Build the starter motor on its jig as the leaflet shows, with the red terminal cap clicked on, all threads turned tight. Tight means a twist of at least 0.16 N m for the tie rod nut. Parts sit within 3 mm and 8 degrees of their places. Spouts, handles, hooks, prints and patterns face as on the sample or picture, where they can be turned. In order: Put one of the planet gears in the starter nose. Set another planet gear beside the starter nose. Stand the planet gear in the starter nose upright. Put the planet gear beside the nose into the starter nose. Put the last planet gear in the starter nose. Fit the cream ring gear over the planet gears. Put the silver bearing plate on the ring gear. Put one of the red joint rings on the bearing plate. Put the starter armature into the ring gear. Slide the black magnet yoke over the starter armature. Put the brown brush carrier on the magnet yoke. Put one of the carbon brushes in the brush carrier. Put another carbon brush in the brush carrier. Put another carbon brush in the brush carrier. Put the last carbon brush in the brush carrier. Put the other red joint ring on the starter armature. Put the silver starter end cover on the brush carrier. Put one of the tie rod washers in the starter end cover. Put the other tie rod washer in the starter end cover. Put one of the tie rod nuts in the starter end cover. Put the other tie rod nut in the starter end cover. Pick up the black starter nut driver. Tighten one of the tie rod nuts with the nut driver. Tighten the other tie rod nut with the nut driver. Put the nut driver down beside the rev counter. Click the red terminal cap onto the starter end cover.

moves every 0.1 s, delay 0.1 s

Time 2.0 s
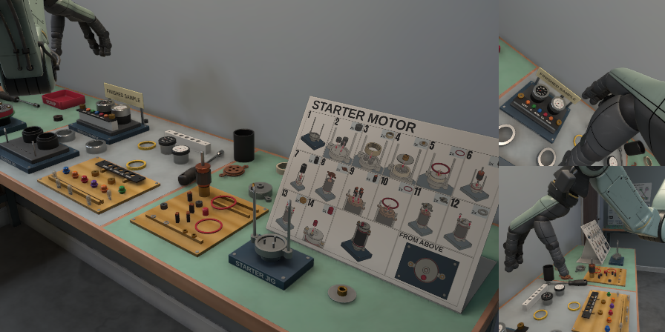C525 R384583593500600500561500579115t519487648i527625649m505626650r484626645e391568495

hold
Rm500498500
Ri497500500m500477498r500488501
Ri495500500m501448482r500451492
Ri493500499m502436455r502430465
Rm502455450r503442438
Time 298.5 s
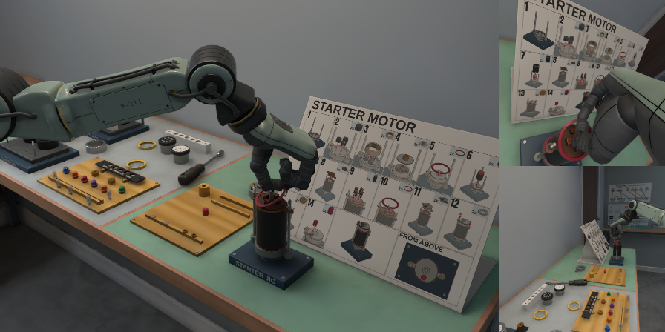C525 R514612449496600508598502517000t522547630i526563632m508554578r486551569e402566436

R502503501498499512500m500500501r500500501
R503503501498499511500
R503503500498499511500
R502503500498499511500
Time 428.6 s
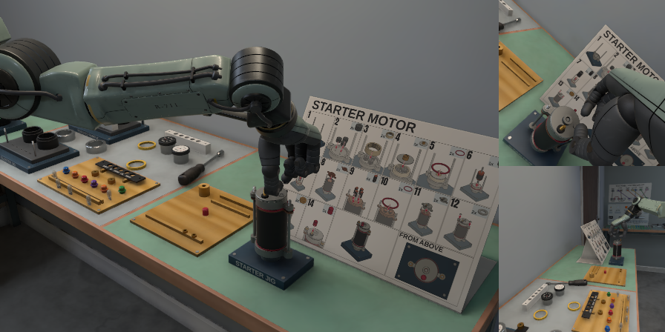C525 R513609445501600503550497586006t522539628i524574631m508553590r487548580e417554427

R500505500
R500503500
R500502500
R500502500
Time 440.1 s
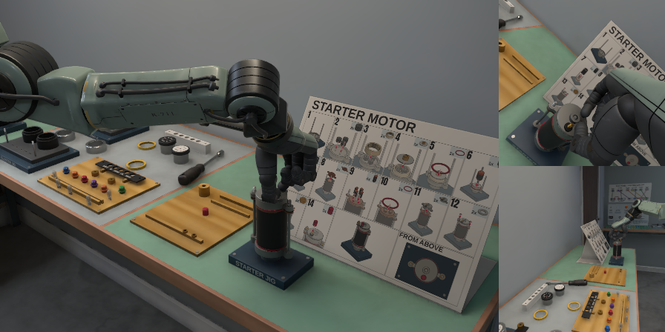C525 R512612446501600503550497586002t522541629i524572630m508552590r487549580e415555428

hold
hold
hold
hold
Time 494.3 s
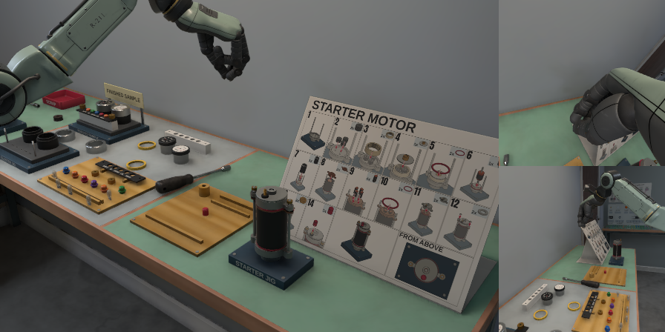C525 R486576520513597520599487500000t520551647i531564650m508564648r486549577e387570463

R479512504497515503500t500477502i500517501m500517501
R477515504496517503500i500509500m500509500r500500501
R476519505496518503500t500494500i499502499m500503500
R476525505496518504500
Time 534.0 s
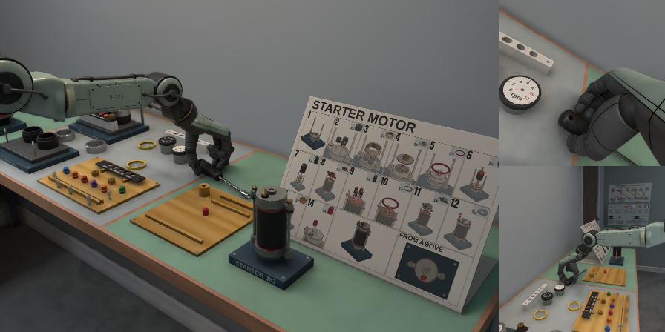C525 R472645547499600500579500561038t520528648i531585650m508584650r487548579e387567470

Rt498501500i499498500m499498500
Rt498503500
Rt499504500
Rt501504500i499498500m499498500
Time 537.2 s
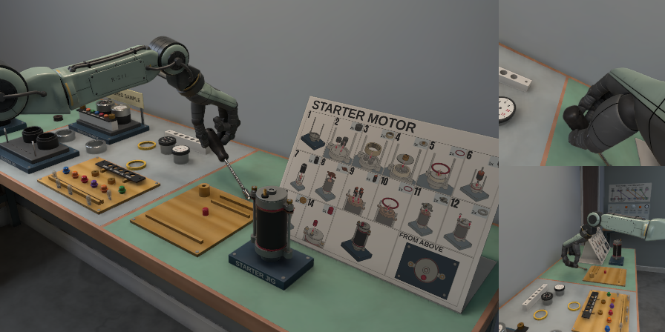C525 R476623541496600505579500561027t519535650i527581651m504581650r487548579e387569466

R507484491496500497500
R507485490495500496500i500501500m501500500
R507486490494500496500
R507487491494500496500t500503500
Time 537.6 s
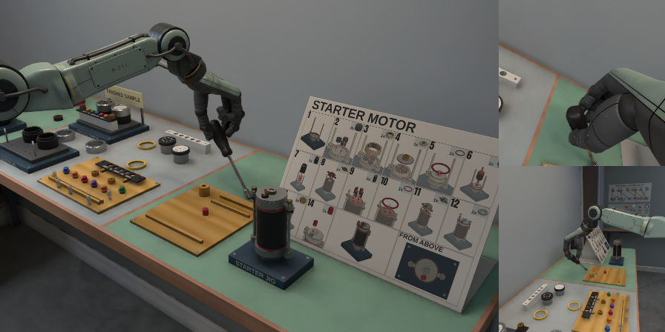C525 R480615536502600498579500561027t519536650i527583651m505581650r487548579e388569465

R507489491494500496500
R507490491494500496500t499503500
R506491491493500496500i501498500
R506492491493500496500
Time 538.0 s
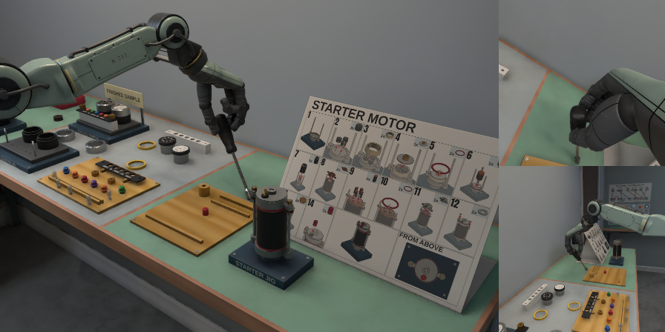C525 R483610531508599489579500561026t518537650i527583651m505581650r487548579e388568466

R506493491494500496500
R506494492494500495500
R505495492494500495500
R505496492494500496500
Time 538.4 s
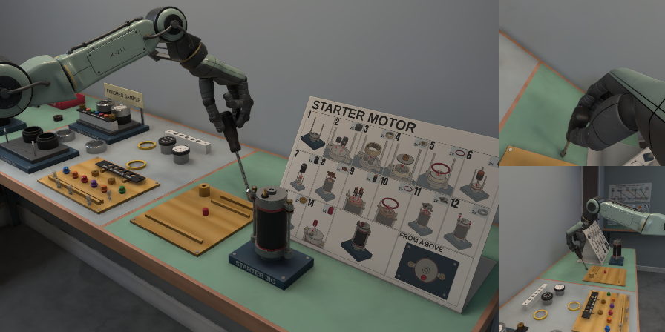C525 R486608528514597481580500561026t518537650i528583651m505581650r487548579e389568467

R505496493494500496500
R505496494494500496500
R504497495495500497500
R502498497497500498500
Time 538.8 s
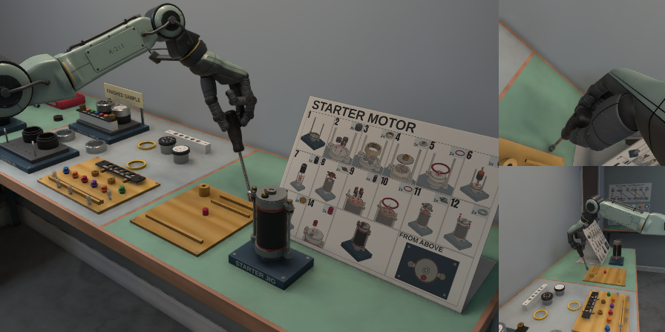C525 R488606524520594473580501560026t518537650i528583651m505581650r487548579e388568468

hold
hold
R502497494503500502500i499499500
R506495486508500503500t500503500
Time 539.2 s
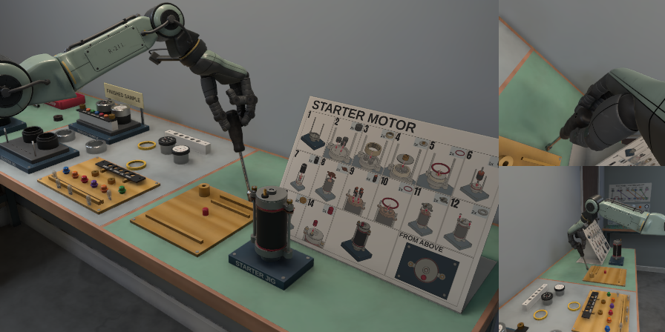C525 R489605523520594472580501561026t518537650i528583651m505581650r487548579e388568467

R511492476514503505500
R514492467518506507500i499500500
R516494463520511508500
R517496462520515509500
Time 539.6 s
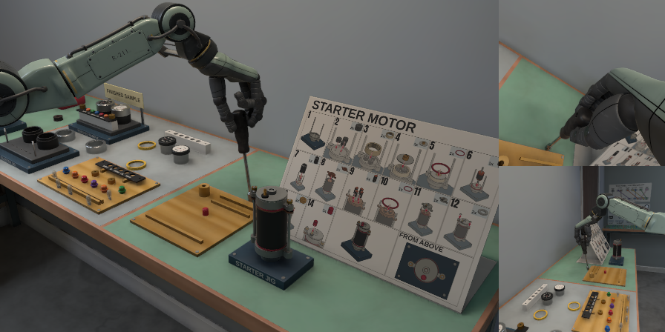C525 R493603513511599492583495555025t518538651i527584651m505581650r487548579e390569461

R515499467517519508500
R512501474512521507500
R508501482508520506500
R506501488504518505500
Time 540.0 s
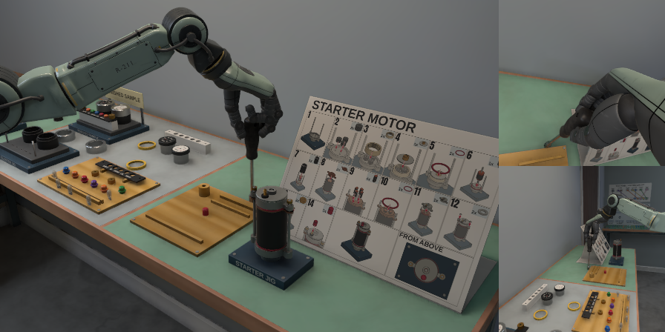C525 R499602501500599514596496527025t518539650i527584651m505581650r487548579e392570453

R503501494501514504500
R501500499499509502500
hold
R500500500499501500500
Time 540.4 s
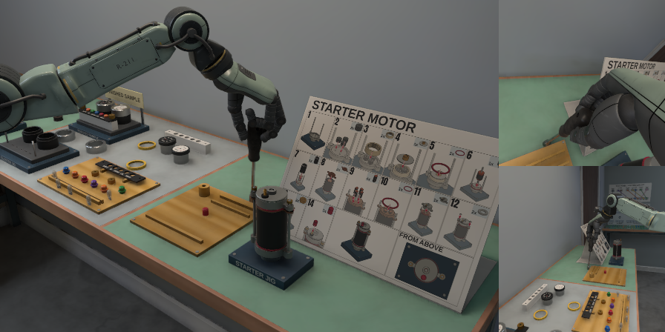C525 R500602499498599516600500509025t518539650i527584651m505581650r487548579e393569454

hold
hold
hold
hold
R499500501
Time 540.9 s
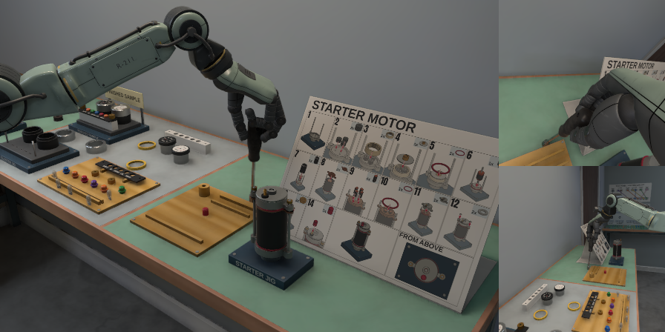C525 R500602499499599516600500509025t518539650i527584651m505581650r487548579e393569454

hold
R500501500
hold
hold
hold
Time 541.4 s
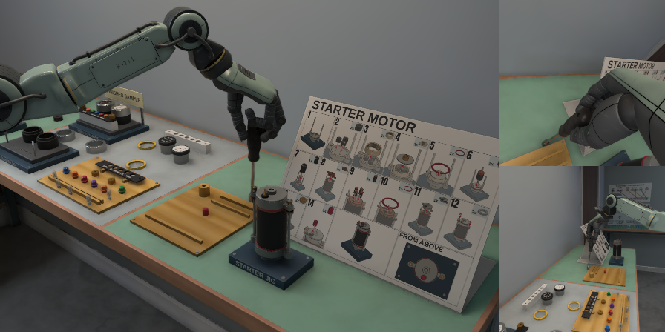C525 R500602499499599516600500509025t518539650i527584651m505581650r487548579e393569454

Rr500500501
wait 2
Rr500500501
hold
Rr500500501
Rr500500501
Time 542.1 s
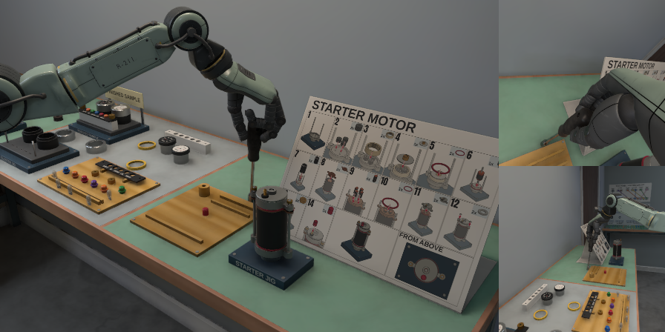C525 R500603499499599516600500509025t518539650i527584651m505581650r487548581e393569454

hold
hold
Rr500500501
hold
Rr500500502
hold
hold
Rr500500502
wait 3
Rt501499500i501501500r500500501
hold
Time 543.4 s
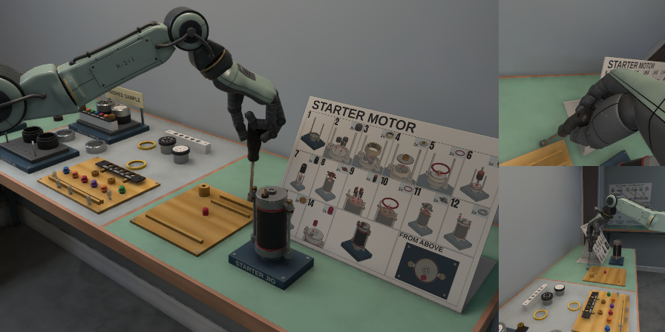C525 R500603499499599516600500509025t518539650i527584651m505581650r487548585e393569454

Rr500500502
Rt500499500i500501500
Rt500499500
Rr500500502
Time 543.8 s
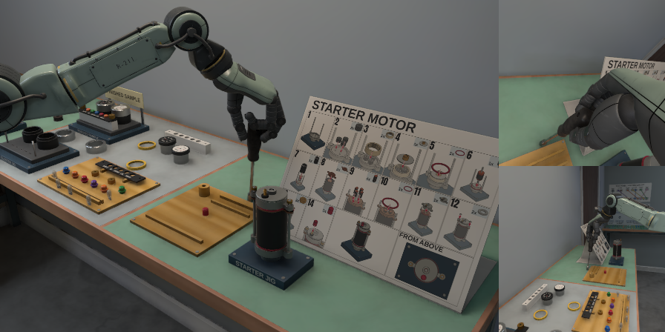C525 R500603499499599516600500509027t518537651i528586651m505581650r487548587e393569454

Ri500501500
hold
Rt500499500i500501500r500500502
Ri500501500
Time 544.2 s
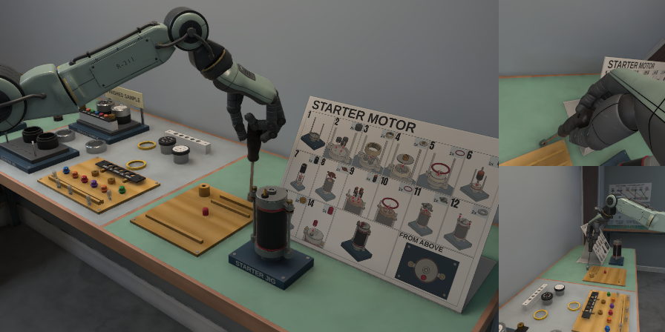C525 R500603499499599516600500509028t518537651i528587651m505581650r486548589e393569454

hold
Ri500501500r500500502
hold
Rt499500500i500501500r500499500
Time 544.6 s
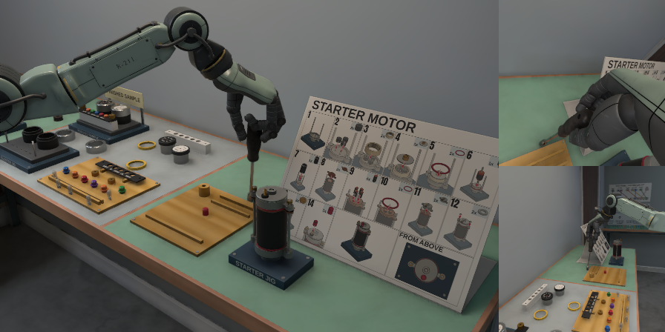C525 R500603499499599516600500509030t518536651i528588651m505581650r486548591e393569454

Ri500501500r500500501
Rr500501502
Rt500499500i500501500r500501502
Rr500501502
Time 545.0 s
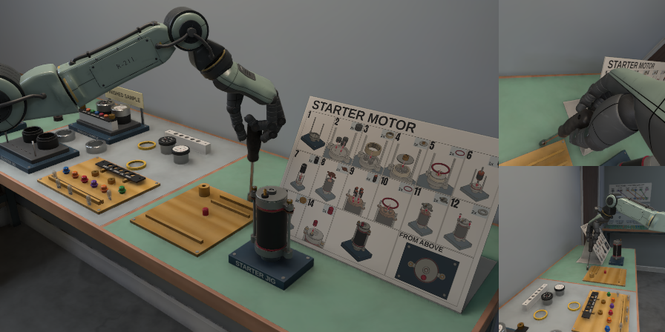C525 R500603499499599516600500509030t517536651i528589651m505581650r487548593e393569454

hold
hold
Rr500500501
hold
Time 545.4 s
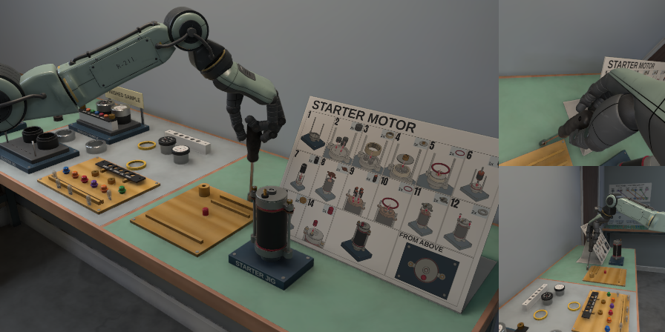C525 R500603499499599516600500509032t517535651i528590651m505581650r487549595e393569454

hold
hold
Rr500500501
hold
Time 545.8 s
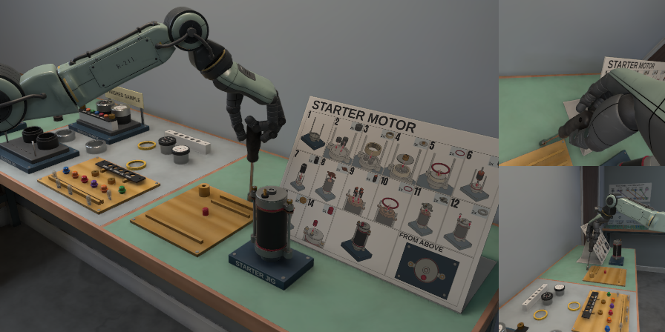C525 R500603499499599516600500509032t517535651i528590651m505581650r487549595e393569454

Rt501504499i500499499r500499502
hold
Rt501504499i500499499r500499502
Ri500498499r500499502
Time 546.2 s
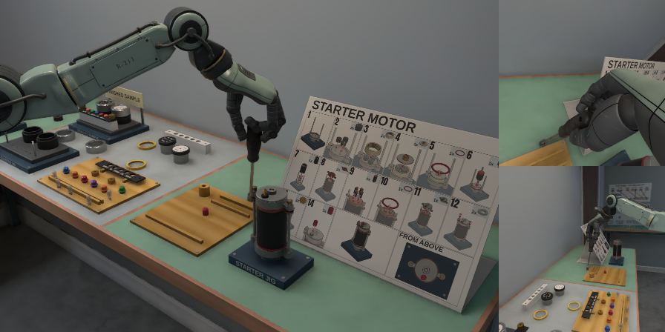C525 R500603499499599516600500509029t518537650i528589651m505581650r487548598e393569454

Rt500501500
Rm500498500r500500502
Rt499499499r500500502
Rt499497499r500500502
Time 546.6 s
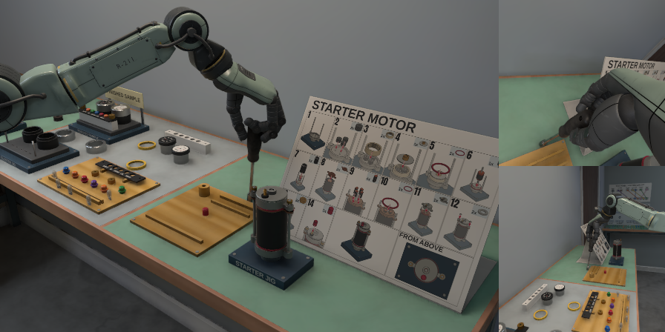C525 R500603499499599516600500509028t518537650i528587650m505581650r487547600e393569454

Rm499498499r500500502
Rt501506499m500501499r500497500
Rm500501500r500501503
Rr500501503
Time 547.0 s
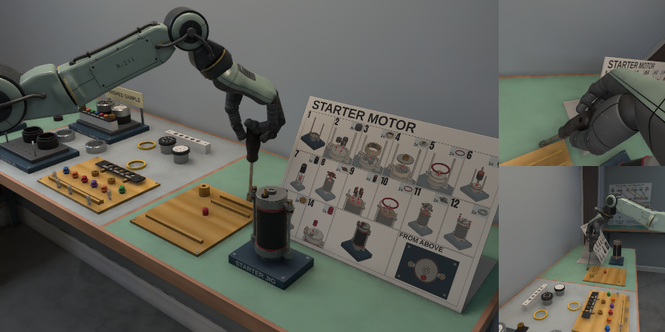C525 R500603499499599516600500509029t518535649i528587650m505580649r487546602e393569454

Rt501507499r499502504
Rt502509498m501498500
Rm501496499r500500502
Rt501506498i499500500m501494498r500500502
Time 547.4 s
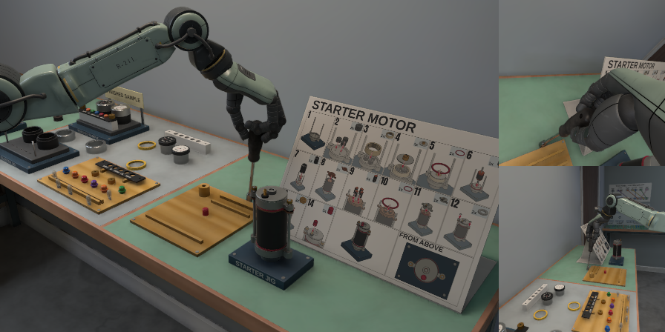C525 R500603499499599516600500509024t519542649i528587650m505583650r486547606e393569454

Rt499504499i499499501r500500502
Rt499502499i499498501m500493498r500500502
hold
hold
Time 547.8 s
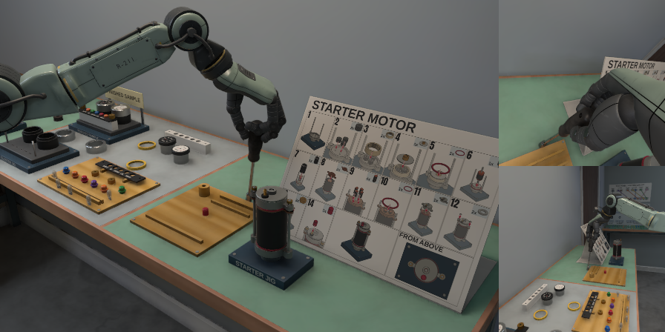C525 R500603499499599516600500509024t520541649i527587651m506582650r486547608e393569454

Rt499501500i501503500m500499500r500499501
Rt499502499r500500502
Rt499504499m499500499r500500502
Rt499506498i500499499r500501503
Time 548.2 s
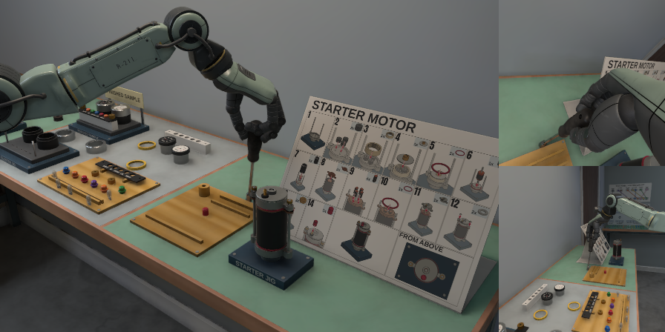C525 R500603499499599516600500509027t519539649i527588651m505581650r486547610e393569454

Rt500507498m500498498
Rt500507498m501496499r500501502
Rt500507498i500499500m502495499r500500502
hold
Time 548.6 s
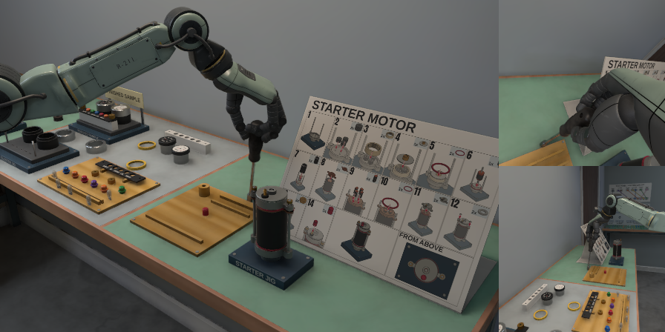C525 R500603499499599516600500509024t519542648i528588650m505583650r486548613e393569454

hold
hold
Rt498498501i499499500m499496500r500500502
R500499500i499498500m498495500
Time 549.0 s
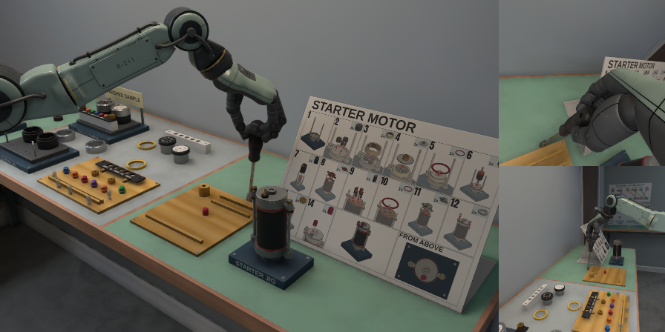C525 R500603499499599516600500509024t519542648i528587650m506583650r486548615e393569454

Rt499498501r500501502
Rt500501500m500495499r500501502
Rt500503499i500501500m501497498r500501502
Rt500503499m502499499r500500502
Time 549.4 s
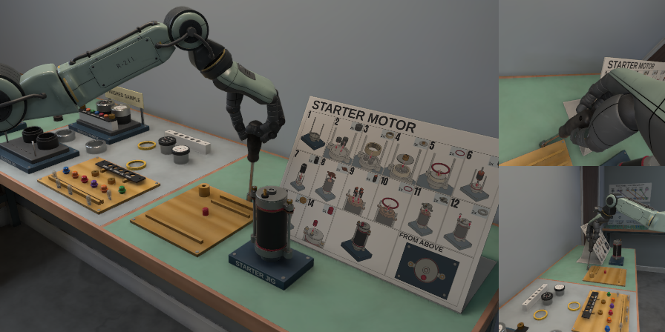C525 R500602499499599516600500509025t518538649i527585650m504580650r486549618e393569454

Rm501502499r500498501
Rt501504499m501502500r500500502
Rt501505499m501501499r500501502
Rt501505499m501499499r500502503
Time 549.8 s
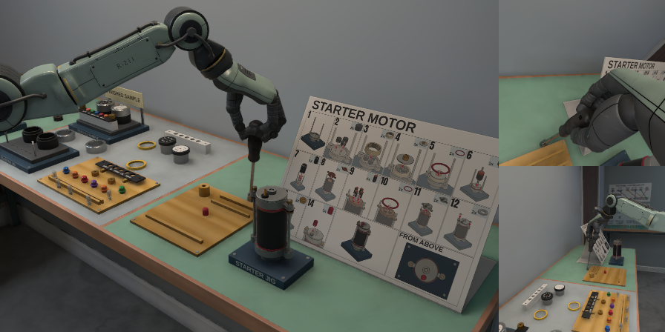C525 R500603499499599516600500509026t518540649i527587650m506583650r486548620e393569454

Rt501505499i501499500m500496499
Rt501504499m499495500r500501502
Rt501503499i501498499m498496500r500501502
hold
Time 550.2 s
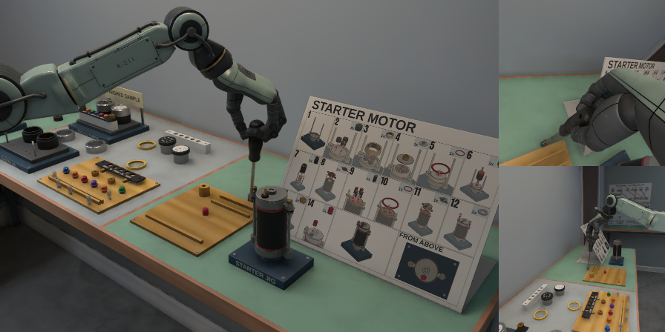C525 R500602499499599516600500509024t519541649i528587650m505582650r486550623e393569454

hold
hold
Rt499494500i499500501m500504500r500500501
Rt500494500i498498501
Rt500494499m500503499r500500501
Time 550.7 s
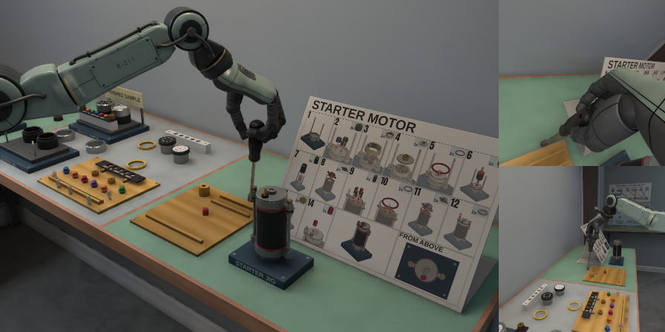C525 R500603499499599516600500509025t519540648i528587650m504582650r486550624e393569454

Rt500497500i499499500m500503500r500500502
Rt500500501i501501499
Rt500501501i501502500
Rt500502500m501500500r500501502
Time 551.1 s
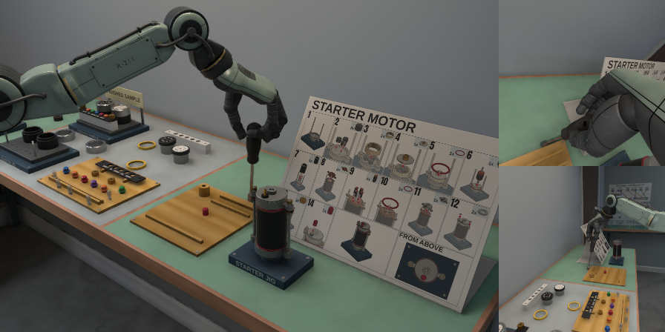C525 R500602499499599516600500509032t519535649i527586650m504587650r486550627e393569454

hold
Rr500501502
Rr500501502
hold
Rr500501502
Rr500501502
hold
Rr500501502
hold
Rr500501502
hold
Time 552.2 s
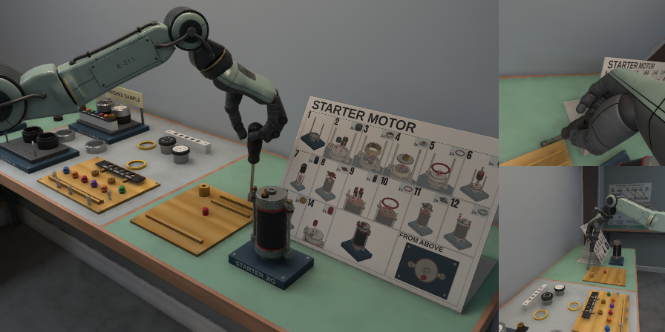C525 R500602499499599516600500509031t519537648i527587650m505587650r486554634e393569454

Rr500501502
hold
Rr499501502
Rr499501502
Rr500501502
Rr500502502
Rr500502502
Ri500496500r499504503
hold
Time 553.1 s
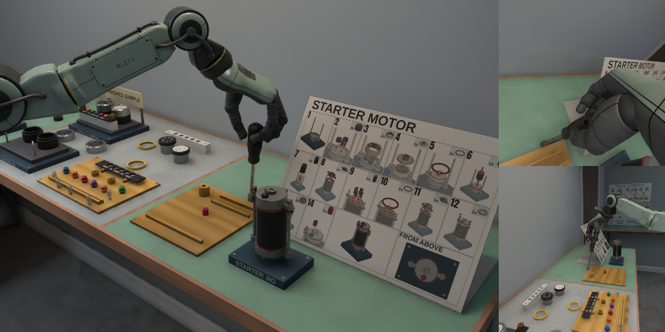C525 R500602499499599516600500509031t519537648i527587650m505587650r485557639e393569454

Ri500496500r500503502
Ri500496500r500503502
Ri500495500
Rr500503502
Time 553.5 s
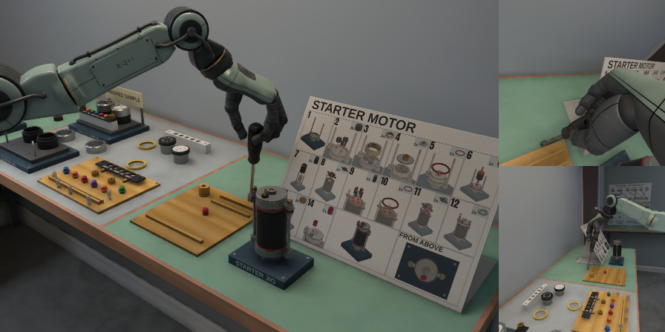C525 R500602499499599516600500509028t519537648i527581650m505587650r485561641e393569454

hold
Rr500502502
Rr500501501
hold
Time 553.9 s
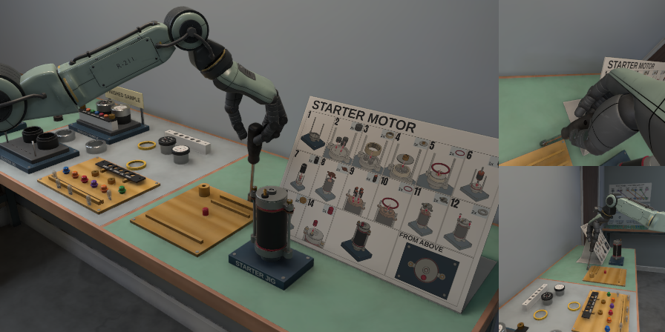C525 R500602499499599516600500509027t519537648i527578650m505587650r485564644e393569454

Rr500499500
hold
hold
Rt500504501i500496500m500499500
